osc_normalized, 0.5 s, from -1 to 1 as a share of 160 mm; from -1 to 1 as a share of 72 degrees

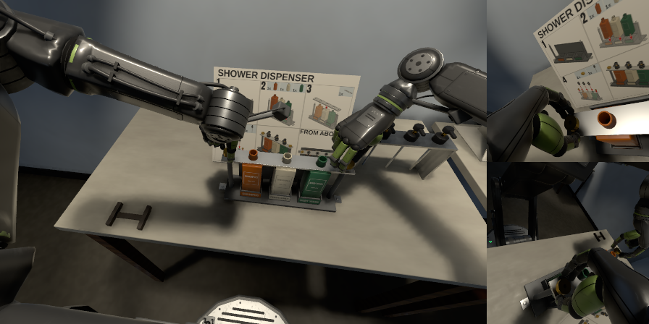R 459 -203 173, 0 -1 -100, -57 82 0, 32, tips 15 23 124, 24 71 126, 6 71 125, -10 40 66, -21 39 60. L 460 92 172, 1 0 -100, -92 -39 -1, 32, tips 15 -23 124, 24 -70 125, 7 -70 125, -10 -40 66, -22 -39 60. Base. Head 7 50. Camera 100 8 570, 64 8 -77, 12 -99 0

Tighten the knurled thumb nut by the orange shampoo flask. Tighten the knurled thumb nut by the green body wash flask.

[-0.002, 0.000, 0.007, 0.000, 0.008, 0.158, 0.32, 0.000, 0.000, 0.000, 0.000, 0.000, 0.000, 0.000, 0.000, 0.000, 0.000, 0.000, 0.000, 0.000, 0.000, 0.000, -0.005, -0.003, 0.006, -0.004, -0.001, 0.160, 0.33, 0.000, 0.000, 0.000, 0.000, 0.000, 0.000, 0.000, 0.000, 0.000, 0.000, 0.000, 0.000, 0.000, 0.000, 0.000, 0.000, 0.000, 0.000, 0.000, 0.000]
